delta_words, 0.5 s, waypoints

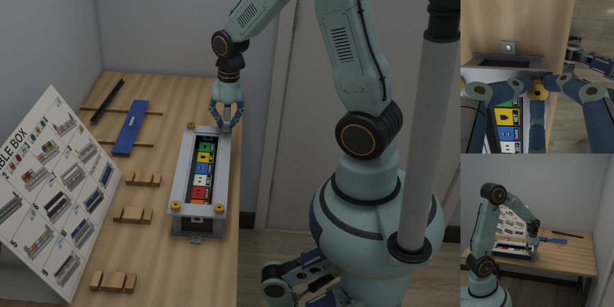R 28 725 1116, 0 100 0, 87 0 -49, 17, tips 0 -15 145, 13 8 146, -17 9 145. Base. Camera 1620, 3 59 80, 100 -6 0

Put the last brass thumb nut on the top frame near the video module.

R down 1 tipaway 0 open 22t500489500i510506501m491505500 B500500500
